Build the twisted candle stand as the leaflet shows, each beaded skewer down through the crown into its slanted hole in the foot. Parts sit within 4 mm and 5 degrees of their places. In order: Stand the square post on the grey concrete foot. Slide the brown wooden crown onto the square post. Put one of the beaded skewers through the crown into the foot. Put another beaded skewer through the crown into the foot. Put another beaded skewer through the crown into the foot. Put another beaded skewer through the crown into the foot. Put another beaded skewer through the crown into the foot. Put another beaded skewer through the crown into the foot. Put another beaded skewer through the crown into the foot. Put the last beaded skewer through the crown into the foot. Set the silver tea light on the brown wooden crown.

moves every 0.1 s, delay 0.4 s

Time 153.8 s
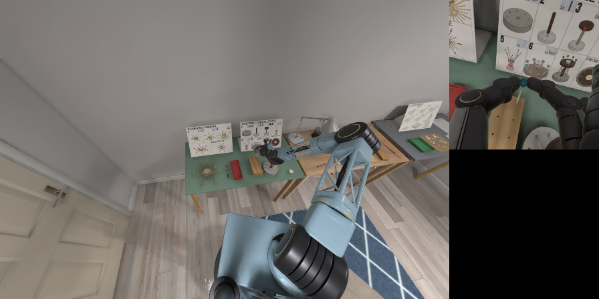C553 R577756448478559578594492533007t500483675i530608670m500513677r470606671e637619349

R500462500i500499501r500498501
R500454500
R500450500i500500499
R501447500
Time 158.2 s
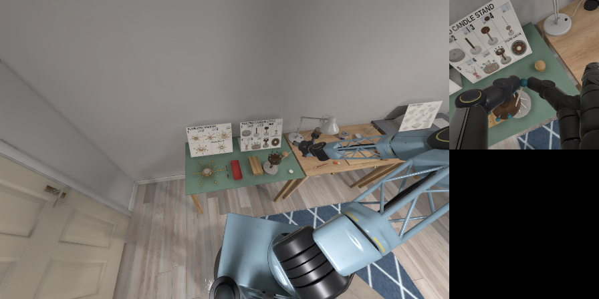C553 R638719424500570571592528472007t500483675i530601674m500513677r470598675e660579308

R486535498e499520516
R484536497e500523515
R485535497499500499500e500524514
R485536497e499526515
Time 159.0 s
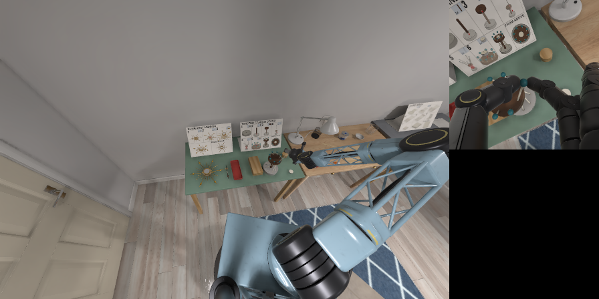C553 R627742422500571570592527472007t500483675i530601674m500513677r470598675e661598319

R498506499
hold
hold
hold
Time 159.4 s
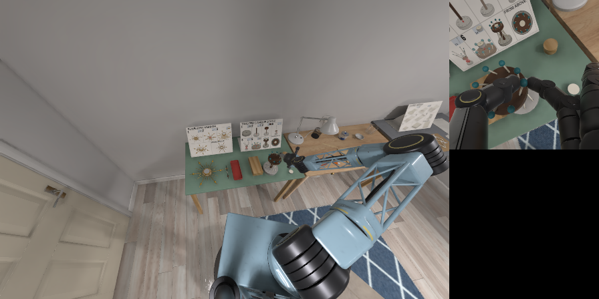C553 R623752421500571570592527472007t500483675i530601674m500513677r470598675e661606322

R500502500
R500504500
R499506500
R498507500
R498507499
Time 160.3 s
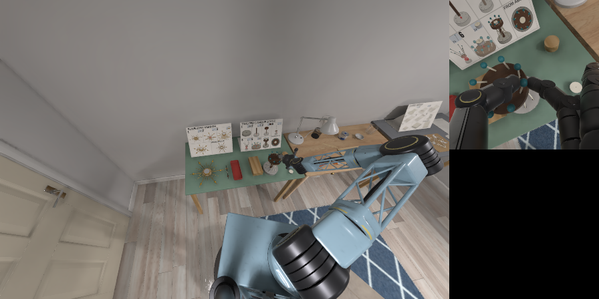C553 R622755421500571570592527472007t500483675i530601674m500513677r470598675e661609323

R499506499
R499505500500499500500
hold
hold
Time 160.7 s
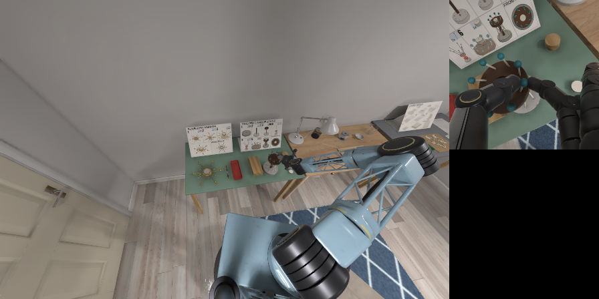C553 R621757420500571570592527472007t500483675i530601674m500513677r470598675e661611324

hold
Rt500506498i500504498m500491497
Rt500501500i500501500m500499500
Rt500499500m500501500
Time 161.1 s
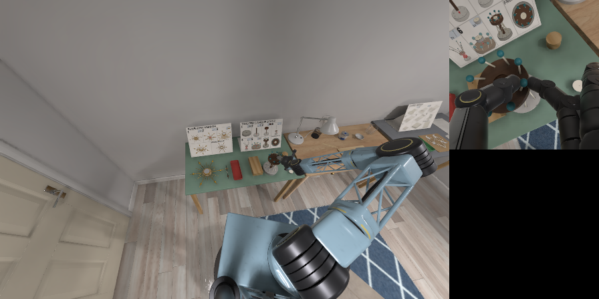C553 R620758420500571570592527473007t500483675i530601674m500513677r470598675e661612324

hold
Rt500499499m500500499
Rt500499500i500503498m500501500r500502499
Rt500496500i500506497m500504500r500505497
Rt500496500m500505500
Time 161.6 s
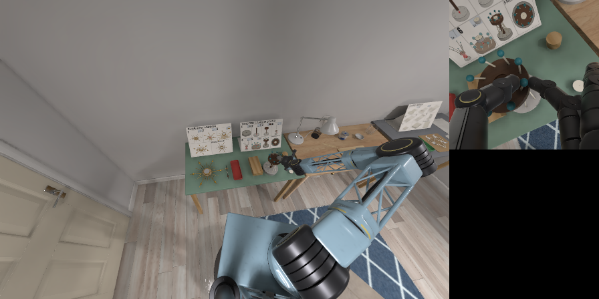C553 R620758420500571570592527473011t500481675i530601675m500515678r470598675e661612324

Rt500497500i500509494m500503500r500508495
Ri500513491m500502500r500514491
Ri500513491r500516489
Ri500512491r500514490
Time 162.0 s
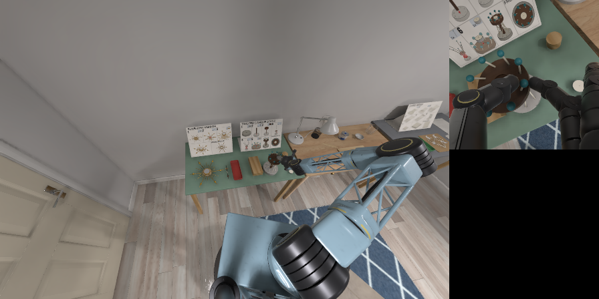C553 R620758420500571570592527473017t500478675i530603673m500519678r470602673e661612324

Ri500509492r500510492
hold
Ri500504496r500503497
hold
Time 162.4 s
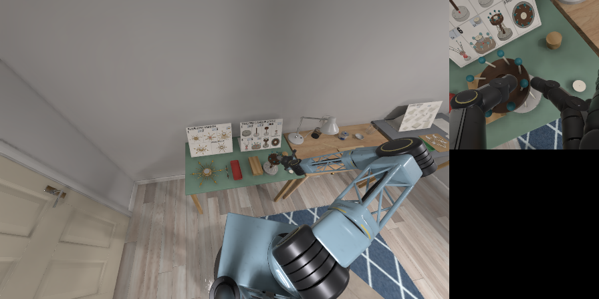C553 R620758420500571570592527473020t500477675i530616664m500520678r470616664e661612324

R502498500i500505496r500501499
R504494500
R508487501499500500500i500505496
R512483502498500500500t500497500m500503500
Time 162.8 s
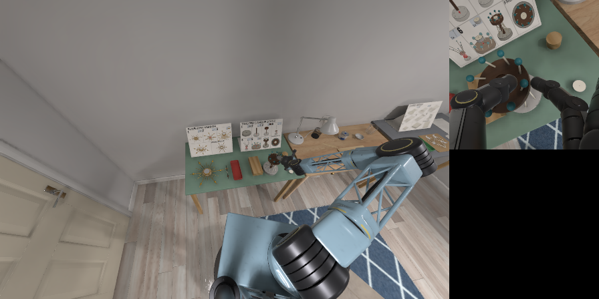C553 R620758420500571570592527473020t500477675i530620662m500520678r470624658e661612324

R519485502495500500500t500494500m500506500
R525492500491501501500t500491500m500509500
R528504499486501501500t500489500m500511500
R528517498483500501500t500490500m500510500
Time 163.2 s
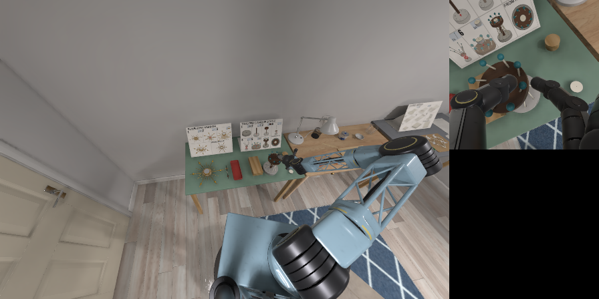C553 R623754421500572569592526473021t500477675i530624658m500521678r470624657e660607323

R526528499481500500500
R524535499481501500500
R522537501480501500500
R522539500480501500500
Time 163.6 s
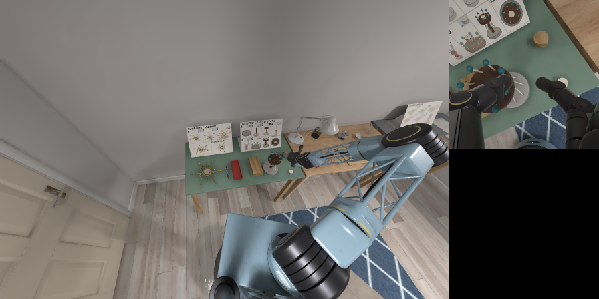C553 R633754420500582557592522468043t500466675i530625657m500533678r470624657e653597329

R522539500480501500500
R522540499480500500500
R522539500481500499500
R519538500483500499500e466550528
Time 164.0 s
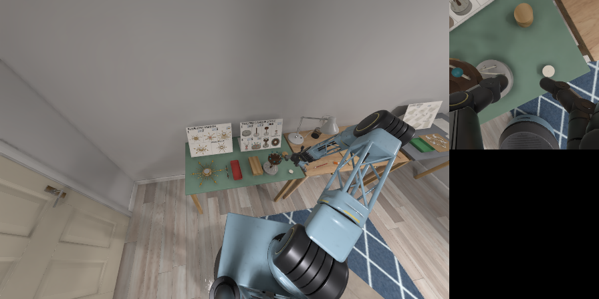C553 R643769420499594533592514462050t500462675i530625657m500536678r470624657e635600347

R514537499486500499500e477548517
R511534499490500499500
R506530499
R503524500
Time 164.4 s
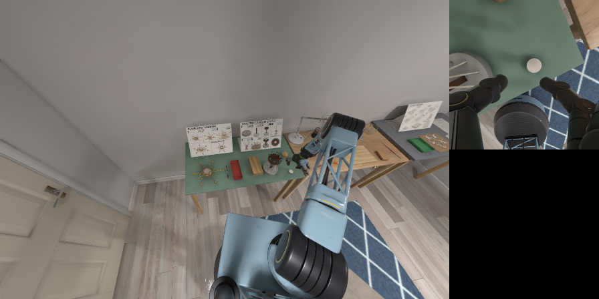C553 R650782419499599512591506460050t500462675i530625657m500536678r470624657e622613358

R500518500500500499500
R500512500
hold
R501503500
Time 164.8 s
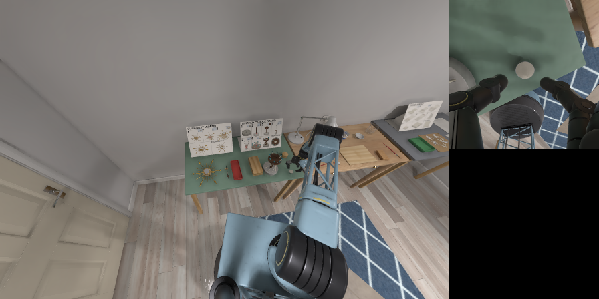C553 R654794418499600500591501460050t500462675i530625657m500536678r470624657e616631362

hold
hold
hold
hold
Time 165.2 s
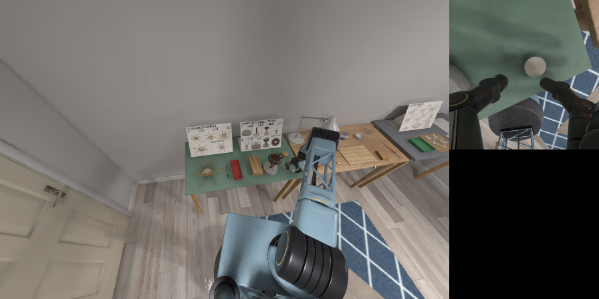C553 R654798418500600500591500460050t500462675i530625657m500536678r470624657e616636363

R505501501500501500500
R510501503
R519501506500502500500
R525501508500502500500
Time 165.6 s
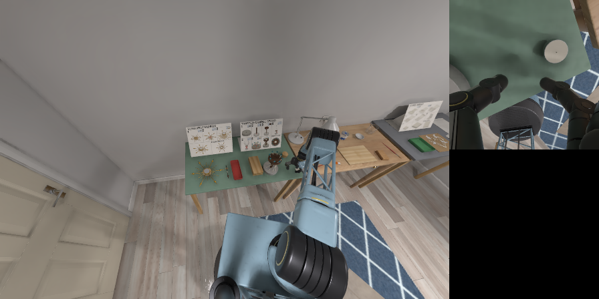C553 R654798418500600500591500460050t500462675i530625657m500536678r470624657e616636363

R529501508500503499500
R528502508500503499500
R522501507
R515502504500501500500
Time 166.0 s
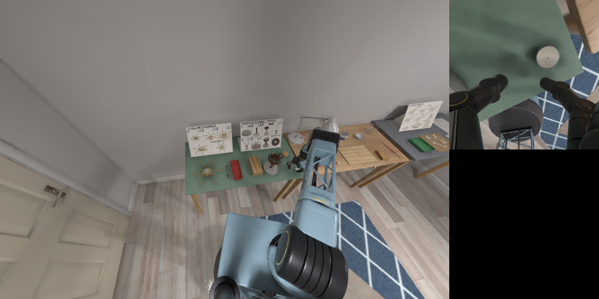C553 R659798420500600500591500458050t500462675i530625657m500536678r470624657e617638362

R508501503
hold
hold
hold
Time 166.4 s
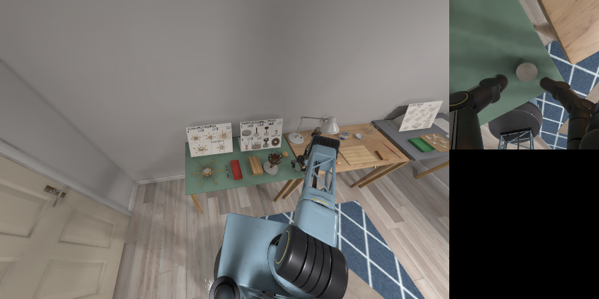C553 R669798424500600500589500455050t500462675i530625657m500536678r470624657e621647359

hold
R500503500
R500506500
R500507500
R501507500
R501507500
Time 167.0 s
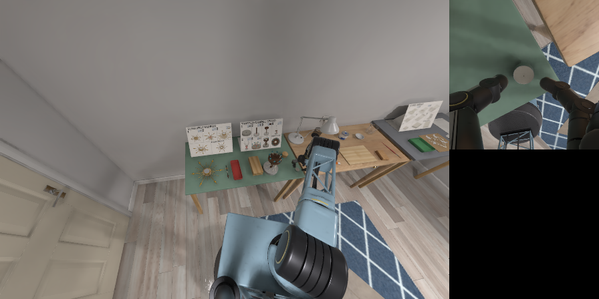C553 R670798424500600500589499455050t500462675i530625657m500536678r470624657e621647359

R500508500
R500507501
R501507501
R501507500
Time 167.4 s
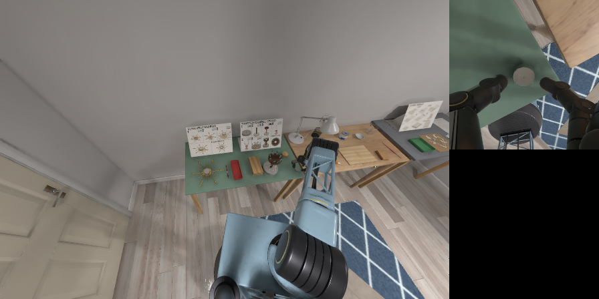C553 R670800424500600500589499455050t500462675i530625657m500536678r470624657e621650358

R501507500
R500506500
R500505500
R500505500
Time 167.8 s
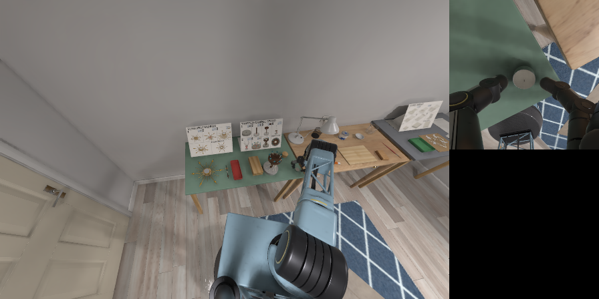C553 R670802424500600500589499455050t500462675i530625657m500536678r470624657e621652358

R501504500
R501504500
R500501500
R500501500t500500501
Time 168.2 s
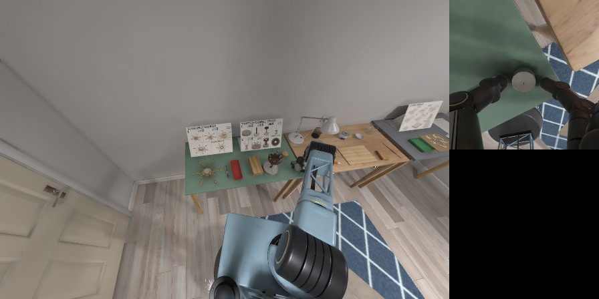C553 R670804424500600500589499455050t500462675i530625657m500536678r470624657e621655357

hold
hold
hold
hold
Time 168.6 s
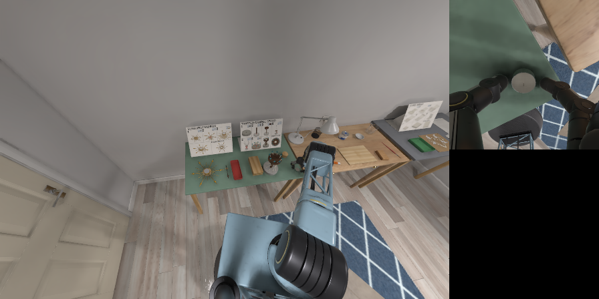C553 R670805424500600500589499455050t500462675i530625657m500536678r470624657e621656357

Rt500501500
R501500500
R501498500t500504499i500497502m500495499r500497502
Rt500506499i500493506m500493499r500493506
Ri500493506m500493499r500492506
Rt500502500i500503497m500500501r500503497
Rt500504500m500499501r500506495
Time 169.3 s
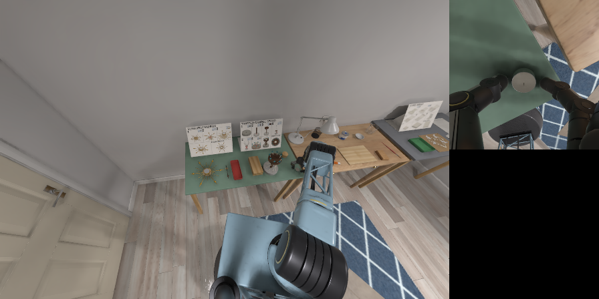C553 R670804424500600500589500455050t500462676i530625657m500536678r470624657e621655357

Rm500497501
Rt500504500
Rt500504500m500495500
Rt500501500i500500501m500497499r500499501
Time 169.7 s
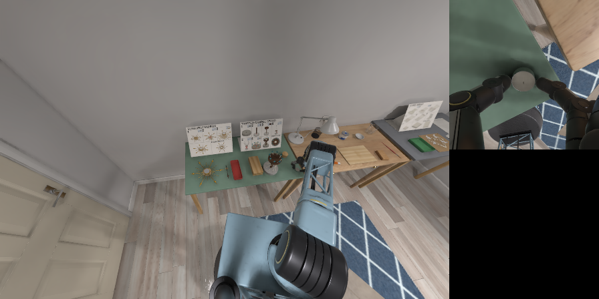C553 R670804424500600500589499455040t500467675i530621660m500530677r470620660e621654357

Rt500503499i500496503m500493498r500495504
Ri500493506r500493506
Rt500505499i500493506m500492498r500492506
Ri500492506m500493498r500492506
Ri500492506r500492506
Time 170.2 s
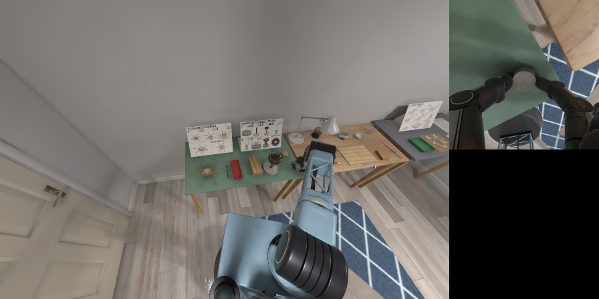C553 R670804424500600500589499455034t500470676i530625657m500528678r470624657e621654357

Ri500492505r500492505
Ri500492505r500492505
R500500501i500492505r500492505
R500496501i500493504
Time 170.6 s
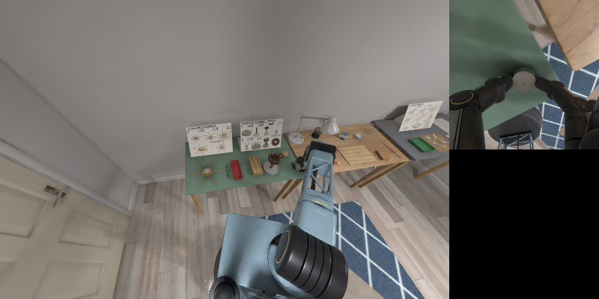C553 R670804424500600500589499455033t500470676i530615664m500527678r470614665e621654357

R500490500i500493504r500494503
R501483500
R499476500
R496471501500499500500
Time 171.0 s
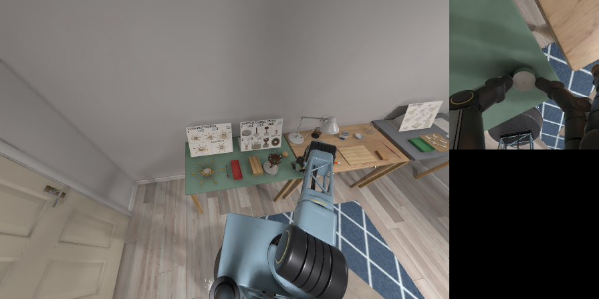C553 R670803424500600500589499455033t500470676i530606671m500527678r470605671e621654357

R489466501500497500500
R482461501500495500500
R475457502499494501500
R471454503499492501500
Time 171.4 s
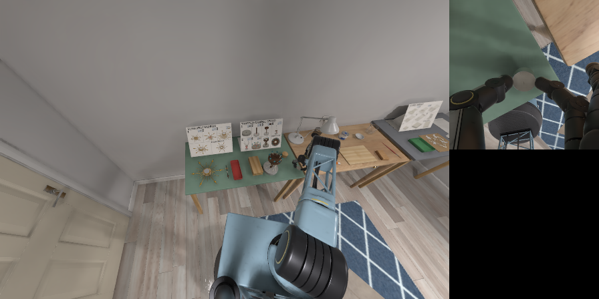C553 R669795424501600500589499455033t500470676i530600674m500527678r470600673e621646359

R468453502499491501500
R467452502499491500500
R468452502499491500500
R468452503499491501500
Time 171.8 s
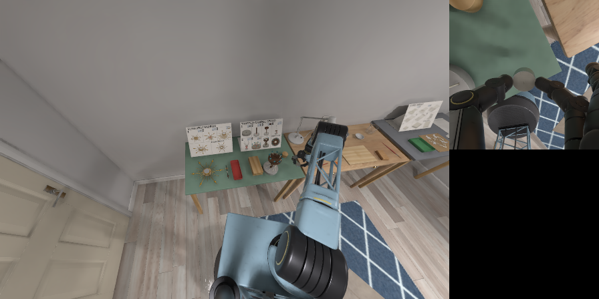C553 R662779424501600501592500461033t500470676i530600674m500527678r470600673e618626362

R466457503499491501500
R462464503499491501500
R455475503499491501500
R450485504499491501500
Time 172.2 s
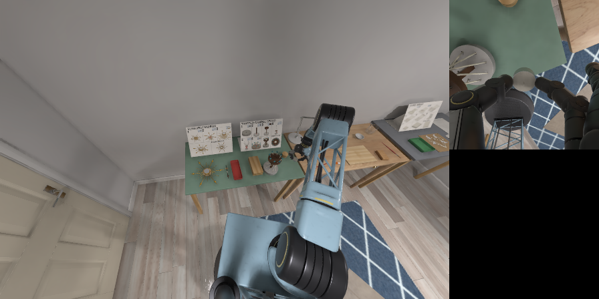C553 R647757425501600501597499474033t500470676i530600674m500527678r470600673e608599362

R447495504499491500500
R446500504499492500500
R453506503499493501500e477494504
R465511503500495501500e485500504
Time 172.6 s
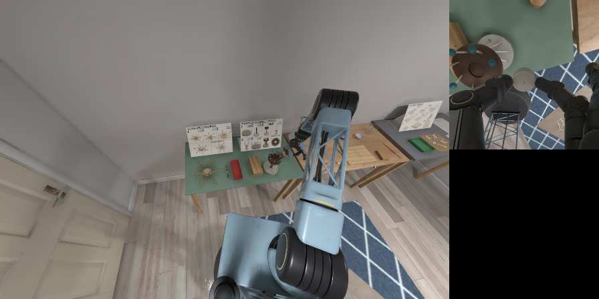C553 R632745425500600501599500485033t500470676i530600674m500527678r470600673e601587361

R480516501500497501500e492505504
R490519501e497509504
R498518501500499500500e502509503
R500513500
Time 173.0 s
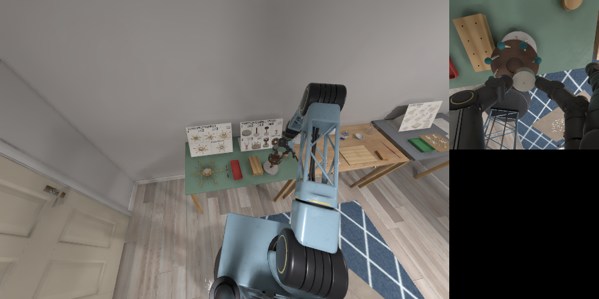C553 R613745426500600500600500496033t500470676i530600674m500527678r470600673e589583363

R501507500
hold
hold
hold
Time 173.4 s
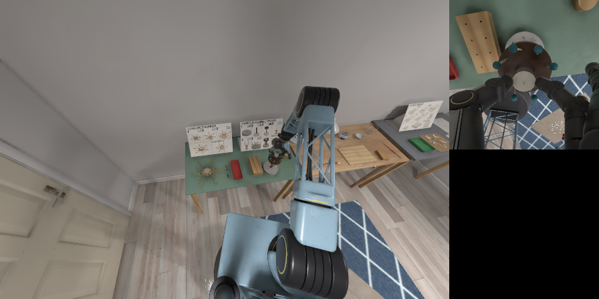C553 R608752427500600500600500498033t500470676i530600674m500527678r470600673e587588366

R501502500
R502505500
R502507500
R502507500
R501506500
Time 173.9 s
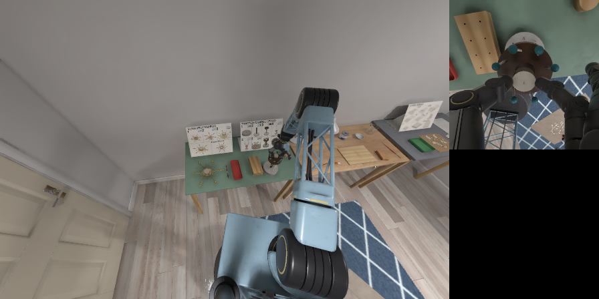C553 R608753427500600500600500498033t500470676i530600674m500527678r470600673e587589366

R501507500
R501507500
R501507500
R500507500
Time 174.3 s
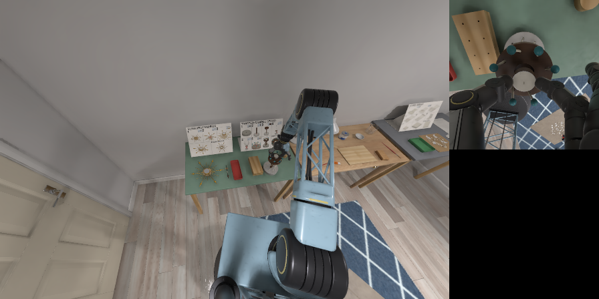C553 R608755426500600500600500498033t500470676i530600674m500527678r470600673e588590366

R500507500
R500506500
R501505500
R501504500
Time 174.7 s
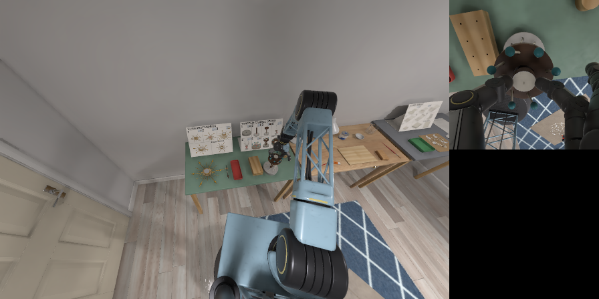C553 R608758426500600500600500498033t500470676i530600674m500527678r470600673e588592367

R501504500
R501504500
R501504500
R501501500
